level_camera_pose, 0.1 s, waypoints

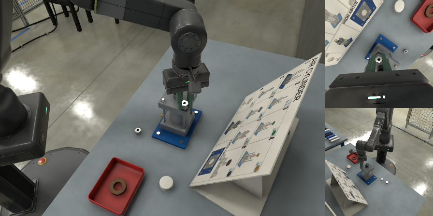R 42 499 447, 0 100 0, -97 0 -23, 18. Base. Camera 660, -3 76 65, 100 4 0
R511625362500600500403500477018 B500500500

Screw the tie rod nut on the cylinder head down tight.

R510625362500600500411500546000 B501500500
